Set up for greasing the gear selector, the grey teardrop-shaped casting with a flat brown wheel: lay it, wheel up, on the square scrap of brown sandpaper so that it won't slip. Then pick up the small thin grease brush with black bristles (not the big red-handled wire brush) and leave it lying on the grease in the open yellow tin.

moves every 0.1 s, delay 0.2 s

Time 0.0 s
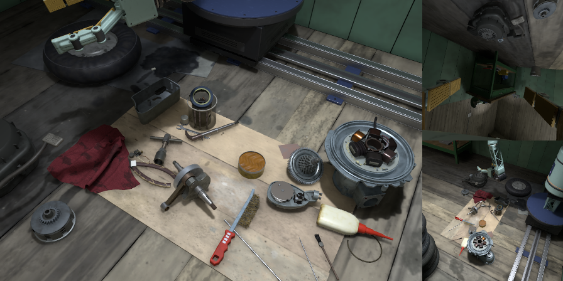C548 R404602434409517462539502408176e472472441

hold
R502501500501501498500
R505503499501502494500
R512508496502504490500
R522514493504505486493
R531519491505505483500
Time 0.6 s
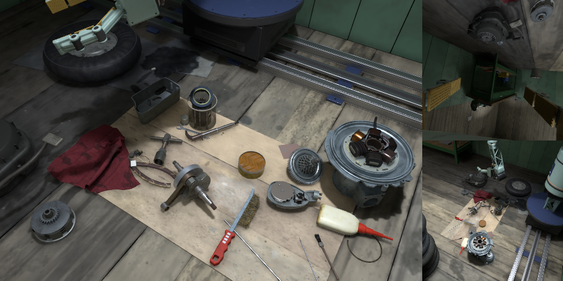C548 R406604433410525465536500407176e475468440

R536523489504505481494
R539526488504506480500
R542526488504506480494
R543526487503506480500
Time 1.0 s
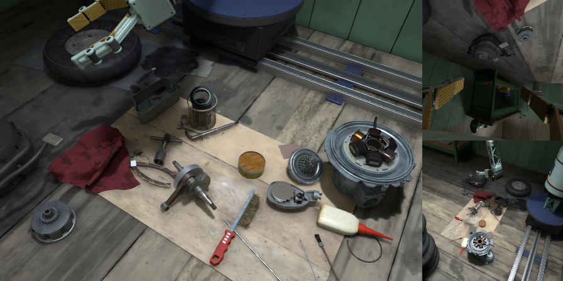C548 R421614429416547473529497404163e489457436

R542527487503506479494
R541527487502505479500
R541526487502505479494
R541527488502506478500
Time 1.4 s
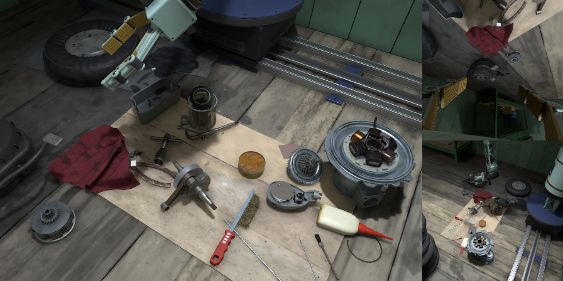C548 R440626423429567481520493402150e499451434

R540526487501506478495
R539525487500505479500
R539525487500505479494
R539525488500506479500
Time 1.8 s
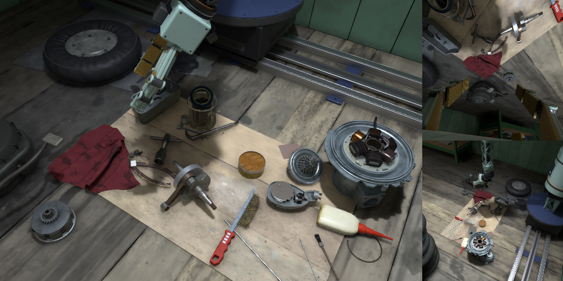C548 R458638418448584488508490401139e503448433

R539524487500506479495
R539524487500505479500
R538524487499505478495
R538525487499505478500
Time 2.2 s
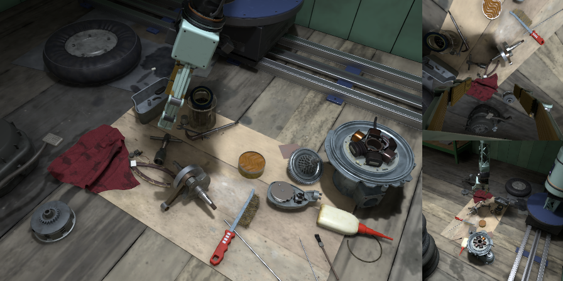C548 R477650413473596493494491401124e502451433

R537525487499505479495
R538524484498505479500
R538524482498505479495
R538525481498505479500
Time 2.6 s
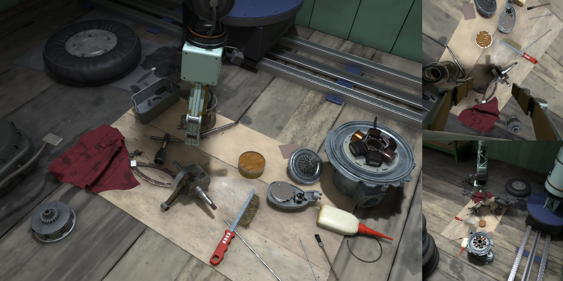C548 R494661409500600493483493402114e498459434

R538524482498504479496
R538524483497504479500
R539525484496504479496
R540526485496504479500
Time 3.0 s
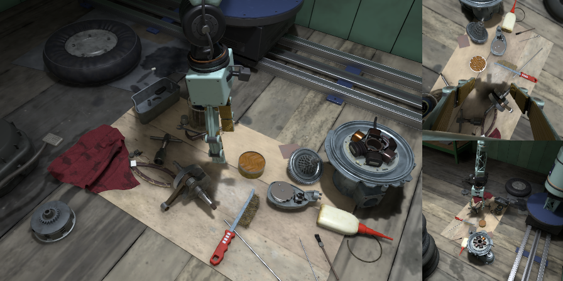C548 R512672402526596491475498403105e496473435

R541526485495504479500
R541526486494504479500
R541526486493504479500
R539524487492503480500
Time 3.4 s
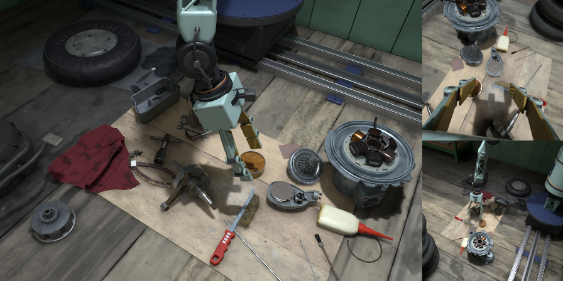C548 R528682397547587487470502404104e494494438

R535522489492502482500
R527519491493501487500
R518515494494501494500
R510508497495501498500
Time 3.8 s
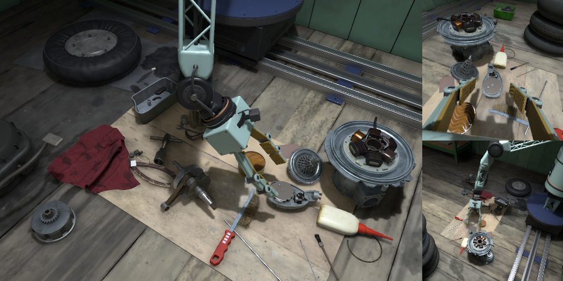C548 R544692392566573481470503405104e496517445

R504504499497501499500
hold
hold
R500501500
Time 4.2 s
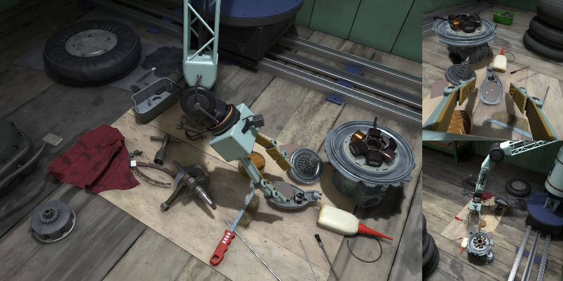C548 R546694391566572479470500405104e497521447

R503509499
R506519498
R508526497
R507527497
